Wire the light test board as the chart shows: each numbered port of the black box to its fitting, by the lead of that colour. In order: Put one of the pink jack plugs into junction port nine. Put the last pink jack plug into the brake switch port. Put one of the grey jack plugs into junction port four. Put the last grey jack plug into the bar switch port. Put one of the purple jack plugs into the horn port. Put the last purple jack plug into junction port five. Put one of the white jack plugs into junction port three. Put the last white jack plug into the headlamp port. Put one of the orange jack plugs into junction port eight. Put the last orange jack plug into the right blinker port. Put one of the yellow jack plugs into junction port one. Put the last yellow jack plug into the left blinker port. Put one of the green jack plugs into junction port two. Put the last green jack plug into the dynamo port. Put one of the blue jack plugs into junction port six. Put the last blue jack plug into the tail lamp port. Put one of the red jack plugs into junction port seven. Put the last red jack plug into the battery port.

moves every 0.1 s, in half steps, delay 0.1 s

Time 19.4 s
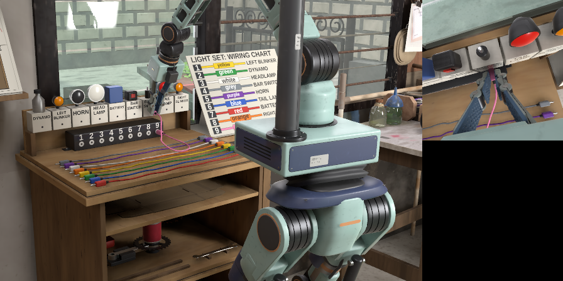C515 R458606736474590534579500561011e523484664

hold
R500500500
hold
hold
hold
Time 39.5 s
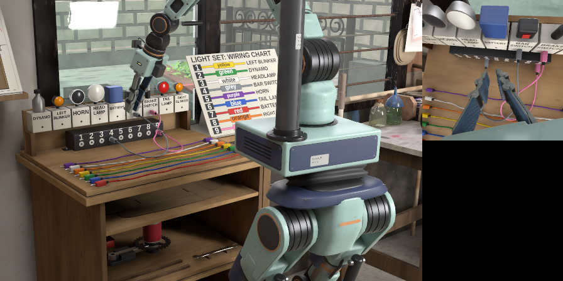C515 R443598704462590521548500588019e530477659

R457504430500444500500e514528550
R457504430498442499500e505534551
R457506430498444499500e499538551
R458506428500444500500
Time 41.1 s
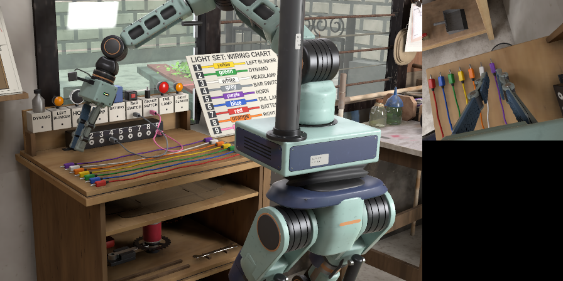C515 R413615657466590474439500579019e514510681

hold
R496508499
R489522494
R484532490501500498500
R482534490
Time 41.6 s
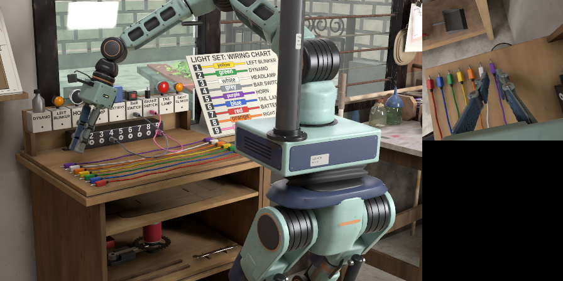C515 R412618657466591474439500579019e512511681

R486534491
R488532492
R491520495502502501481
R497510497
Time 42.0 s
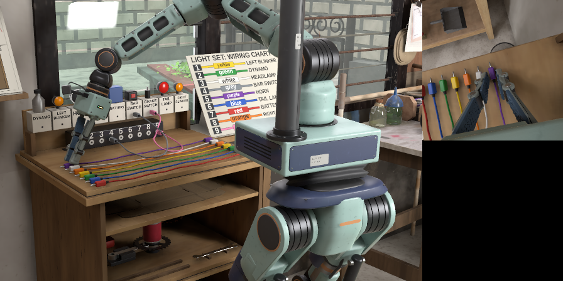C515 R409625655467591474439500579019e507516680

hold
hold
hold
hold
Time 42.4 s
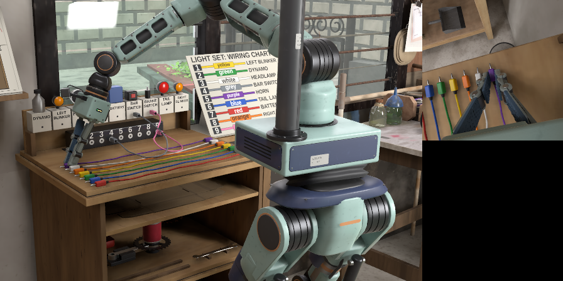C515 R408626655467591475439500580012e507516679

R502484501
R504458501
R505430504
R506412506498504499500
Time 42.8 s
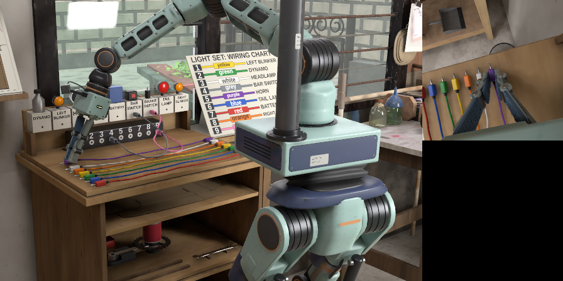C515 R409620655467591475440499580011e509511679

R508410513498518499500
R512418526500536500500
R515438531500548500500e533430465
R513458534498554499500
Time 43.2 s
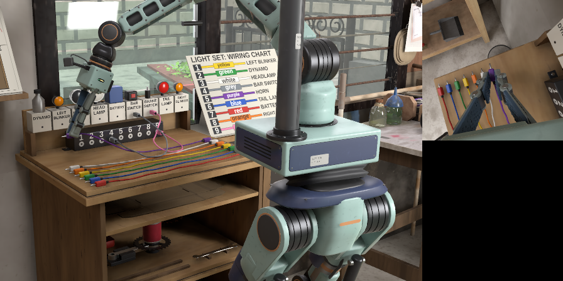C515 R410603658463591480452499587011e515500675

R511474534498556499500
R511480534500556500500
R511484534502556501500
R511488534500556500500
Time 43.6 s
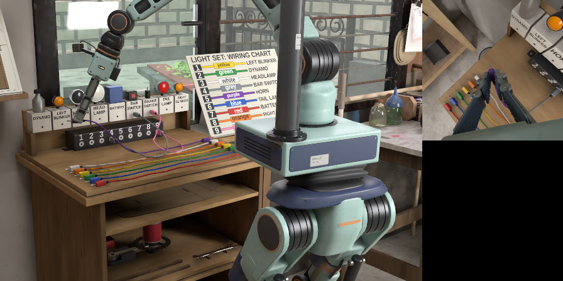C515 R413596666458591496491500600011e518487665

R511490534501556498500
R511492534501556498500
R511494534500558500500
R511496536500558500500
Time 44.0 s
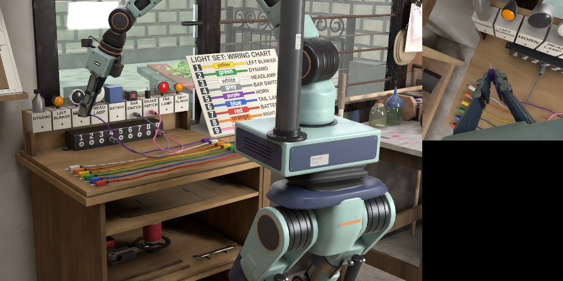C515 R416594674460591514533500594011e516481651

R507502541501558498500
R502512547501556498500
R493528549502546501500
R484546545502530501500
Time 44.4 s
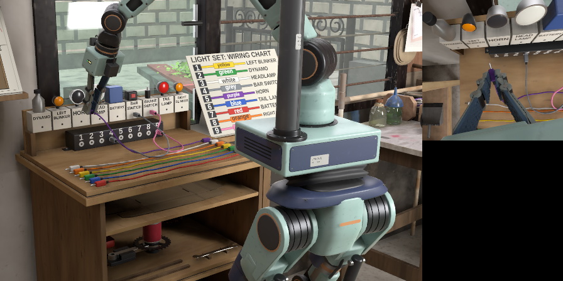C515 R417595683470591529570500572011e509482642

R480552540502514501500
R480548533
R484532520
R493514508
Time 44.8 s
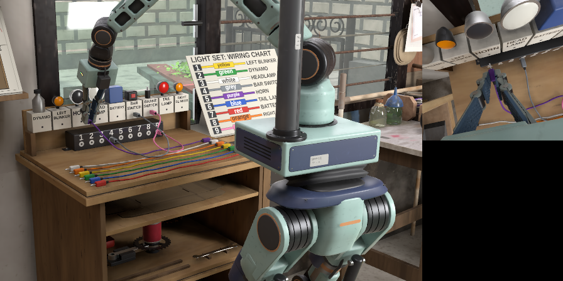C515 R413605691475591534579499561011e500491644

hold
hold
hold
R497498509
